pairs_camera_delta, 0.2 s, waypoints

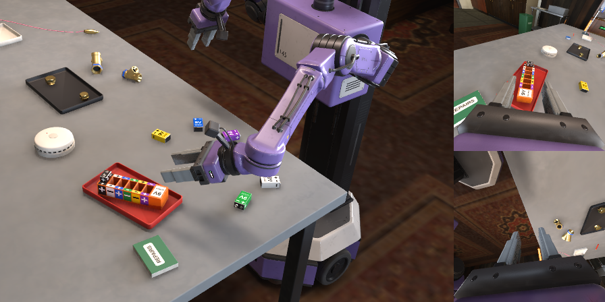R -81 -312 1543, -31 48 82, -82 30 -49, 38. L -116 34 1168, -91 13 40, 27 -56 79, 54. Camera 853, 6 -80 -60

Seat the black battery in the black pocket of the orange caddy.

R: position x=+0 y=+0 z=+0 | L: position x=+6 y=-5 z=-7 rotation rx=+0.0 ry=+0.2 rz=+0.0
